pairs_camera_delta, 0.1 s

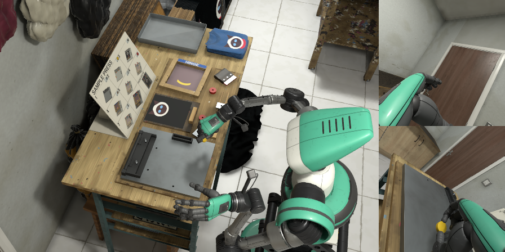R 58 62 1944, -36 55 75, -74 32 -59, 9, tips 17 29 106, 18 63 108, 7 44 63, -10 41 56, -22 42 51. L -10 208 1346, -92 -26 28, 36 -36 86, 96, tips 15 12 123, 21 -106 124, 4 -106 125, -13 -107 122, -28 -104 102. Base. Camera 1640, 4 -62 -78

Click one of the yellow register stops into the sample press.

R: position x=-29 y=+34 z=-32 rotation rx=-1.4 ry=-3.1 rz=+1.7 grip=-9 thumb thumb_x=+0 thumb_y=+5 thumb_z=-2 index index_x=+0 index_y=-8 index_z=-3 middle middle_x=+0 middle_y=+0 middle_z=+0 ring ring_x=-1 ring_y=+2 ring_z=-1 little little_x=+0 little_y=+0 little_z=+0 | L: position x=+0 y=+0 z=+0 | base forward=+0 left=+0 turn_left=+0.0
